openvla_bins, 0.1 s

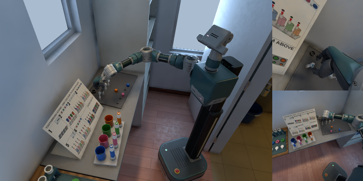R -281 -7 1342, -2 75 66, -93 -26 26, 17, tips 15 25 124, 15 69 126, 6 43 74, -10 40 66, -21 39 60. Base. Camera 1002, 2 -75 -66

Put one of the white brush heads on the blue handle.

128 132 131 128 128 128 46 128 128 128 128 128 128 128 128 128 128 128 128 128 128 128 128 128 128
